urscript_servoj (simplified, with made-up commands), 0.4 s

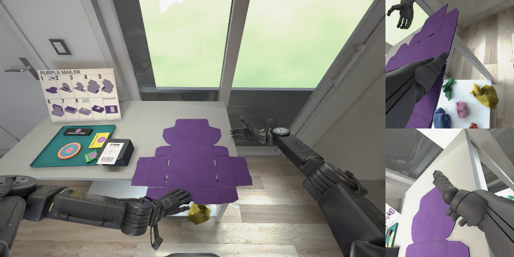R joints 51 33 -57 37 140 -60 13, 631 -210 882, -10 99 -6, 85 6 -52, 0, tips 77 64 56, 18 68 105, 3 67 105, -13 66 101, -23 69 92. L joints 56 49 -111 134 9 -57 60, 298 77 796, 0 6 -100, -67 74 4, 25, tips 47 -87 62, 22 -120 82, 3 -129 85, -15 -122 82, -33 -103 72. Torso joints 742. Base. Head 0 45. Camera 135 -1 1415, 71 0 -71, 0 -100 0
right: servoj([0.8898, 0.5818, -0.9879, 0.6397, 2.4407, -1.0401, 0.2218])
right: rq_move(255)
right: set_thumb([0.077, 0.064, 0.056])
right: set_index([0.018, 0.068, 0.105])
right: set_middle([0.003, 0.067, 0.105])
right: set_ring([-0.013, 0.066, 0.101])
right: set_little([-0.023, 0.069, 0.092])
left: servoj([0.9850, 0.8575, -1.9360, 2.3350, 0.1498, -0.9892, 1.0543])
left: rq_move(176)
left: set_thumb([0.047, -0.087, 0.062])
left: set_index([0.022, -0.120, 0.082])
left: set_middle([0.003, -0.129, 0.085])
left: set_ring([-0.015, -0.122, 0.082])
left: set_little([-0.033, -0.103, 0.072])
set_torso([0.742])
set_base([0.000, 0.000, 0.0000])
set_head([-0.0013, 0.7853])

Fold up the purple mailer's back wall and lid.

right: servoj([0.8935, 0.4951, -0.9315, 0.4939, 2.4454, -1.0685, 0.2539])
right: set_thumb([0.076, 0.064, 0.056])
right: set_little([-0.023, 0.070, 0.092])
left: servoj([0.9577, 0.8479, -1.9409, 2.2963, 0.1178, -0.9636, 1.0633])
left: rq_move(177)
left: set_ring([-0.015, -0.121, 0.082])
set_torso([0.744])
set_base([0.000, 0.000, 0.0005])
set_head([-0.0013, 0.7837])
